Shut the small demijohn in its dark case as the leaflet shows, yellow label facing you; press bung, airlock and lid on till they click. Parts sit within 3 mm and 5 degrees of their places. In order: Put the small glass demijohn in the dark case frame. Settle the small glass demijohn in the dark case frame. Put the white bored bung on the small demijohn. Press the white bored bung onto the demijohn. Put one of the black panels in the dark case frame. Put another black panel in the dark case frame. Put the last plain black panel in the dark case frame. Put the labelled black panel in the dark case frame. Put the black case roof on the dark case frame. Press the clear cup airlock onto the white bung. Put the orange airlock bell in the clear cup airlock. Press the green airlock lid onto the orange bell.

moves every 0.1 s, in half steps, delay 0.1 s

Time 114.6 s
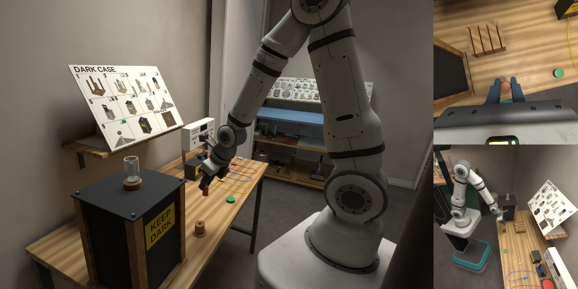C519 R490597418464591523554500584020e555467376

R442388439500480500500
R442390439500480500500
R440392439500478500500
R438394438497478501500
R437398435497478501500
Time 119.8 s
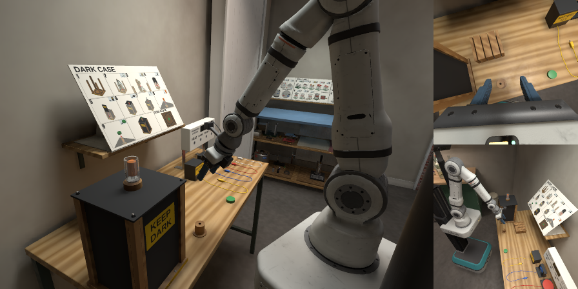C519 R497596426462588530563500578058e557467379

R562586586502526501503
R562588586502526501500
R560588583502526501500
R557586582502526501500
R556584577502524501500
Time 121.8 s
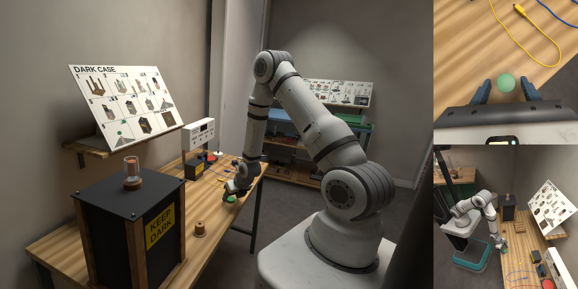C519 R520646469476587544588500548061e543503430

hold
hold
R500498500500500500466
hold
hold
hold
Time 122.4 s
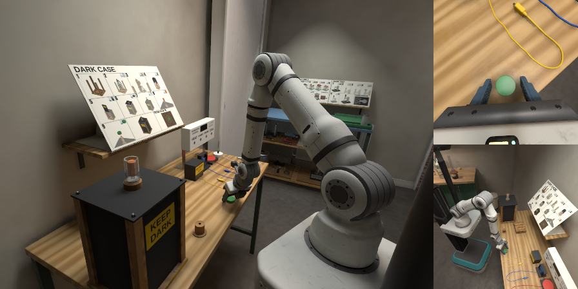C519 R520646469476587544588500548050e542503430

hold
hold
hold
hold
R501482498
R498458495500498500500
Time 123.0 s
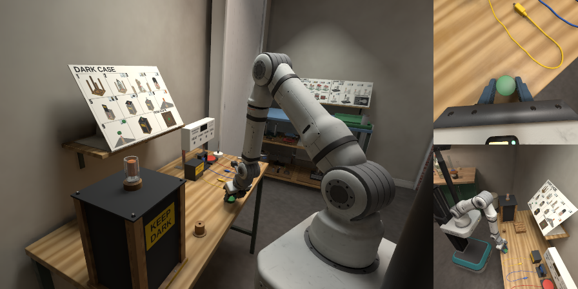C519 R520646469476587544588500548039e543502430

R486430482500494500500
R474414467500490500500
R460404448500486500500
R450402434500482500500
R442404427500480500500
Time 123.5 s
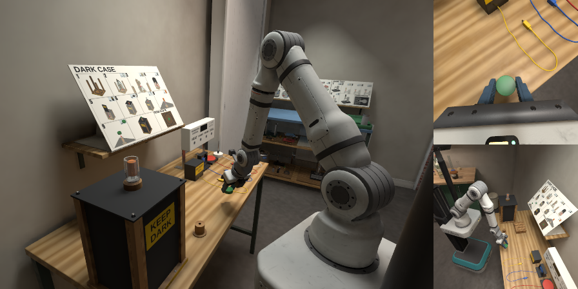C519 R514626461473586542584500555039e546484411

R439406423500478500500
R440408422498476499500
R440408422498474499500
R439408419500474500500
R437410418500474500500
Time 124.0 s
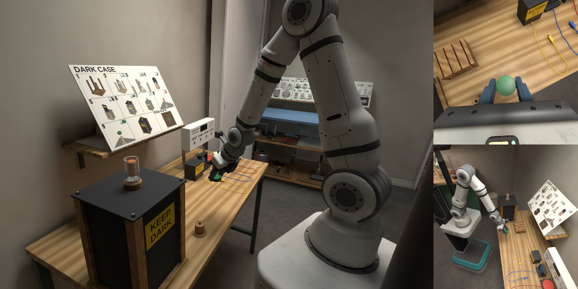C519 R499601441465587536571499571039e555469384

R435412418500474500500
R432412414500474500500
R431414412498474499500
R431414412497472501500
R431416412497472501500
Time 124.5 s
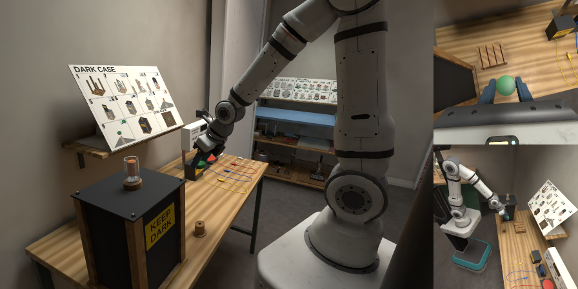C519 R483578419458587527553499585039e567463367

R433416412499472502500
R433418412500474500500
R433418412500474500500
R432416414498474499500
R433420412497474501500
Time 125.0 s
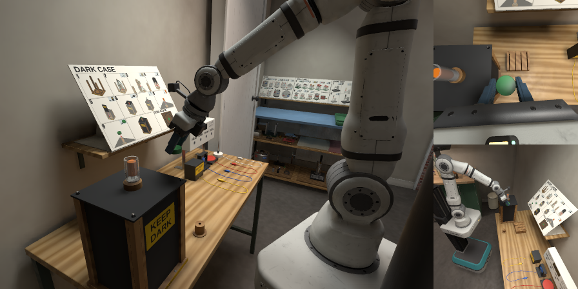C519 R467557397453587516531499595039e573463361

R431436412499476502500
R431460412500476500500
R439492423498480499500
R452520441497484501500
R472532466
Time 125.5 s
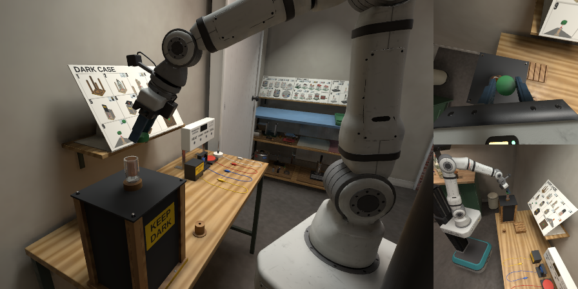C519 R451546375451587506512500599039e566463361

R488532487500496500500
R499520497
hold
R500500500
hold
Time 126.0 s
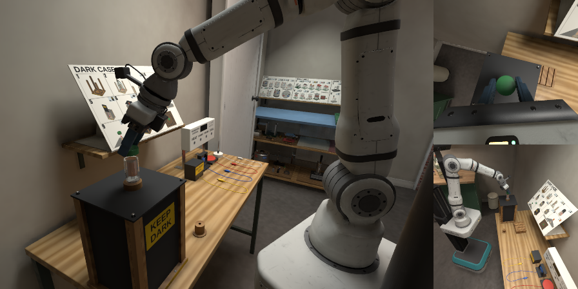C519 R449552372451587505509500600039e563464361

R500500500
R501508496499500502500
R504518495499500504500
R503524497
R501524498
R498520499
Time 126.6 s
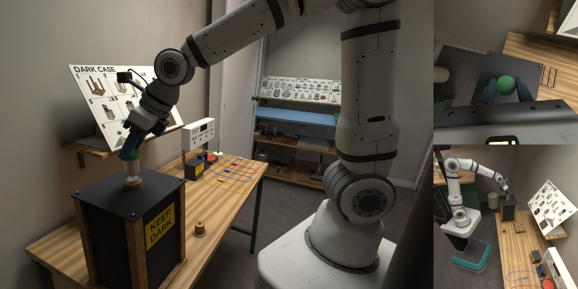C519 R449555372449586504509501600039e562464361

R500514500
R500512500
R500516500
hold
hold
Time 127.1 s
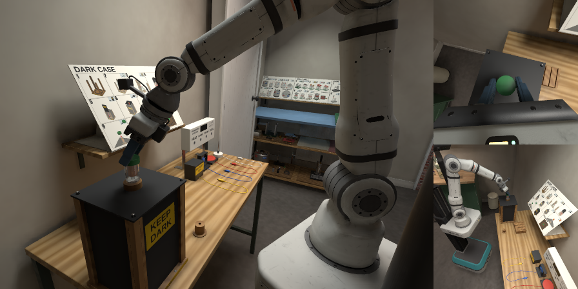C519 R449557371448586504509501600039e561464361

hold
R500512500
R500508500499500497518
hold
hold
hold
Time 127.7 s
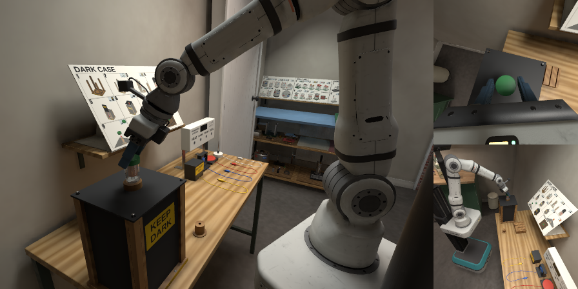C519 R449559371449586504509501600057e561464361

R500498500
hold
hold
hold
R509484499
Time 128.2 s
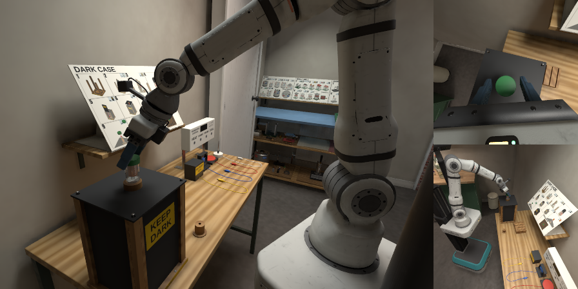C519 R449558371449586504509501600057e561464361

R517468494
R529450475
R534444449
R531448424
R523460410501498498500
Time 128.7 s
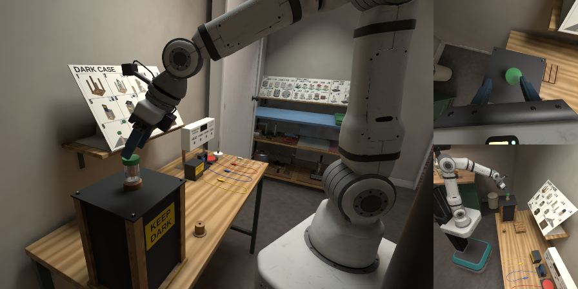C519 R456547362449586504509501600057e572463359

R516474414501496498500
R509484426
R505490446500496500500
R503494463
R501496481
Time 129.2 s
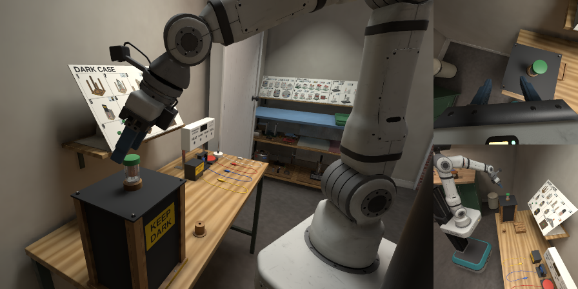C519 R459543345450586504506500600057e575462358

hold
hold
hold
hold
hold
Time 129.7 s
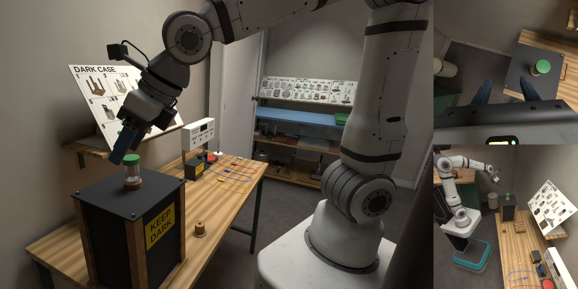C519 R459542344450586503506500600057e575462358

hold
hold
hold
hold
hold
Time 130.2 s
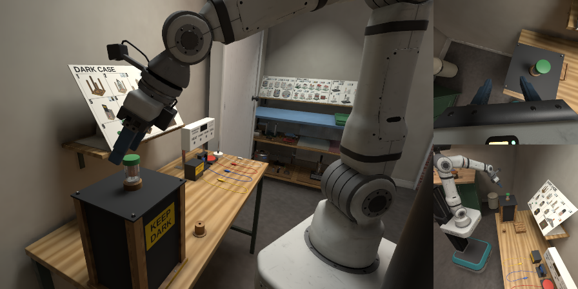C519 R459542344450586503506500600057e575462358

done
